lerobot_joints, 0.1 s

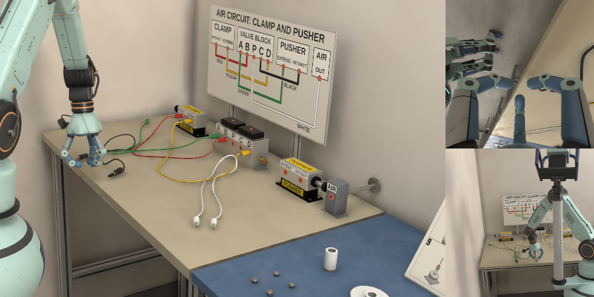R joints -45 31 112 -19 41 69, 301 281 41, -1 -19 -98, 99 -15 1, 28, tips 0 -22 132, 19 11 133, -19 11 132. Torso joints 278. Base. Camera -275 -1205 671, 53 78 -34, 83 -55 4
{"j1.pos": -45.2, "j2.pos": 30.8, "j3.pos": 112.3, "j4.pos": -19.1, "j5.pos": 41.3, "j6.pos": 69.5, "grip.pos": 19, "thumb_x.pos": 0.0, "thumb_y.pos": -21.8, "thumb_z.pos": 132.4, "index_x.pos": 18.9, "index_y.pos": 11.0, "index_z.pos": 132.5, "middle_x.pos": -18.7, "middle_y.pos": 10.9, "middle_z.pos": 132.3, "t1.pos": 278.0, "forward.pos": 0.0, "left.pos": 0.0, "turn_left.pos": 0.0}

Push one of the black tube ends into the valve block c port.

{"j1.pos": -42.6, "j2.pos": 25.2, "j3.pos": 118.0, "j4.pos": -15.3, "j5.pos": 33.2, "j6.pos": 69.7, "grip.pos": 19, "thumb_x.pos": 0.0, "thumb_y.pos": -21.5, "thumb_z.pos": 132.4, "index_x.pos": 18.7, "index_y.pos": 10.3, "index_z.pos": 132.1, "middle_x.pos": -18.0, "middle_y.pos": 10.9, "middle_z.pos": 132.3, "t1.pos": 278.1, "forward.pos": 0.1, "left.pos": 0.1, "turn_left.pos": 0.0}
